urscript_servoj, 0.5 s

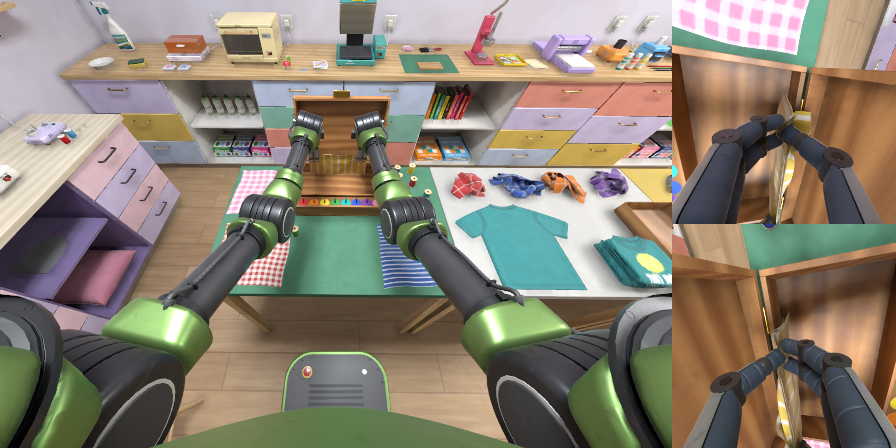R joints -10 57 43 -13 -49 -163, 867 -102 920, 20 0 -98, -98 5 -20, 0, tips 0 -6 145, 12 5 146, -12 5 147. L joints -12 58 41 -14 -49 -162, 866 84 921, 20 0 -98, 98 3 20, 0, tips 0 4 146, 12 -8 147, -12 -7 147. Torso joints 538. Base. Head 0 55. Camera 109 0 1533, 57 0 -82, 0 -100 0
servoj([-0.1809, 0.9913, 0.7489, -0.2270, -0.8568, -2.8400]) # right
rq_move(255) # right
set_thumb([0.000, -0.006, 0.145]) # right
set_index([0.012, 0.005, 0.146]) # right
set_middle([-0.012, 0.005, 0.147]) # right
servoj([-0.2064, 1.0090, 0.7197, -0.2460, -0.8528, -2.8246]) # left
rq_move(255) # left
set_thumb([0.000, 0.004, 0.146]) # left
set_index([0.012, -0.008, 0.147]) # left
set_middle([-0.012, -0.007, 0.147]) # left
set_torso([0.538])
set_base([0.000, 0.000, 0.0000])
set_head([-0.0016, 0.9615])

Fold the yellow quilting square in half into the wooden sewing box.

servoj([-0.1798, 0.9985, 0.7212, -0.2331, -0.8341, -2.8324]) # right
set_thumb([0.000, 0.025, 0.122]) # right
set_index([0.012, -0.021, 0.131]) # right
set_middle([-0.012, -0.023, 0.131]) # right
servoj([-0.2053, 1.0165, 0.6904, -0.2528, -0.8292, -2.8169]) # left
set_thumb([0.000, -0.029, 0.122]) # left
set_index([0.012, 0.019, 0.131]) # left
set_middle([-0.012, 0.020, 0.132]) # left
set_base([0.000, 0.000, -0.0004])
set_head([-0.0025, 0.9602])
